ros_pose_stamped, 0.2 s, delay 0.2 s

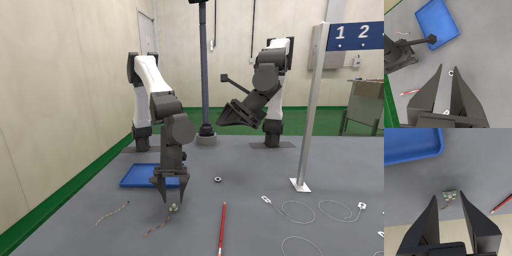R 448 -124 21, 43 -2 -90, 3 100 -1, 41. L 295 25 190, -5 -63 -78, -69 58 -42, 21. Camera 900 -64 369, -95 0 -31, 1 100 -3
right_pose: {position: {x: 0.4484, y: -0.1244, z: 0.0208}, orientation: {x: 0.016, y: 0.975, z: -0.007, w: 0.222}}
right_gripper: {position: 0.0410}
left_pose: {position: {x: 0.2946, y: 0.0248, z: 0.1895}, orientation: {x: 0.344, y: -0.878, z: 0.299, w: 0.148}}
left_gripper: {position: 0.0210}

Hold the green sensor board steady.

right_pose: {position: {x: 0.4547, y: -0.1236, z: 0.0136}, orientation: {x: 0.042, y: 0.973, z: -0.012, w: 0.226}}
right_gripper: {position: 0.0344}
left_pose: {position: {x: 0.2945, y: 0.0250, z: 0.1893}, orientation: {x: 0.344, y: -0.878, z: 0.299, w: 0.148}}
left_gripper: {position: 0.0212}
